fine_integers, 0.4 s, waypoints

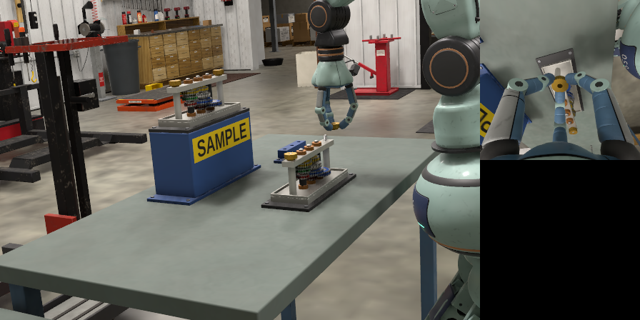R 230 -169 135, 0 -1 -100, -35 93 -1, 21, tips 0 -18 146, 16 9 146, -17 10 146. Base. Camera 262 1411 438, 12 -96 -23, -99 -11 -8
22956,-16876,13463,5663,-30884,104,2118,0,-1821,14613,1573,911,14602,-1678,970,14580,0,0,0

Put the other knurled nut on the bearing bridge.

25125,-13938,14833,9076,-30117,-88,636,0,-325,13893,-282,-155,13497,183,-117,13491,-1,-5,0
